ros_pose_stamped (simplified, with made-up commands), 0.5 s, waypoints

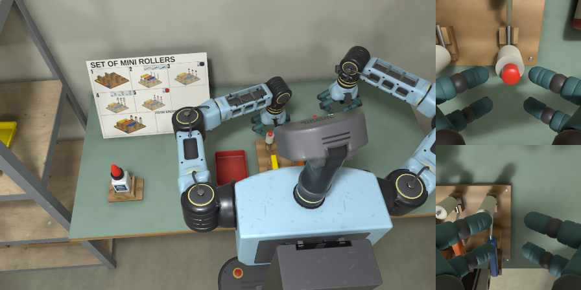R 471 -225 1018, 0 0 -100, 0 -100 0, 28, tips 19 -22 109, 19 22 109, -19 22 109, -19 -22 109. L 467 -10 916, 0 2 -100, 1 100 2, 35, tips 19 26 110, 19 -25 110, -19 -24 109, -19 24 109. Base. Camera -270 203 1992, 54 -2 -84, -7 -100 -2
right_pose: {position: {x: 0.4706, y: -0.2246, z: 1.0179}, orientation: {x: -1.000, y: -0.002, z: 0.001, w: 0.001}}
right_gripper: {position: 0.0278}
right_thumb: {thumb_x: 0.0186, thumb_y: -0.0221, thumb_z: 0.1088}
right_index: {index_x: 0.0186, index_y: 0.0219, index_z: 0.1088}
right_middle: {middle_x: -0.0186, middle_y: 0.0218, middle_z: 0.1086}
right_ring: {ring_x: -0.0186, ring_y: -0.0216, ring_z: 0.1088}
left_pose: {position: {x: 0.4669, y: -0.0095, z: 0.9156}, orientation: {x: -0.003, y: -1.000, z: -0.010, w: 0.002}}
left_gripper: {position: 0.0349}
left_thumb: {thumb_x: 0.0186, thumb_y: 0.0258, thumb_z: 0.1100}
left_index: {index_x: 0.0186, index_y: -0.0253, index_z: 0.1096}
left_middle: {middle_x: -0.0186, middle_y: -0.0239, middle_z: 0.1093}
left_ring: {ring_x: -0.0186, ring_y: 0.0240, ring_z: 0.1093}
base: {forward: 0.0000, left: 0.0000, turn_left: 0.000}

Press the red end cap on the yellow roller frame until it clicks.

right_gripper: {position: 0.0282}
right_thumb: {thumb_x: 0.0186, thumb_y: -0.0225, thumb_z: 0.1088}
right_index: {index_x: 0.0186, index_y: 0.0221, index_z: 0.1088}
right_middle: {middle_x: -0.0186, middle_y: 0.0216, middle_z: 0.1084}
right_ring: {ring_x: -0.0186, ring_y: -0.0214, ring_z: 0.1086}
left_pose: {position: {x: 0.4527, y: -0.0087, z: 0.8922}, orientation: {x: -0.003, y: -1.000, z: -0.007, w: 0.000}}
left_thumb: {thumb_x: 0.0186, thumb_y: 0.0268, thumb_z: 0.1097}
left_index: {index_x: 0.0186, index_y: -0.0262, index_z: 0.1097}
left_middle: {middle_x: -0.0186, middle_y: -0.0256, middle_z: 0.1103}
left_ring: {ring_x: -0.0186, ring_y: 0.0260, ring_z: 0.1099}
base: {forward: -0.0001, left: -0.0003, turn_left: 0.000}
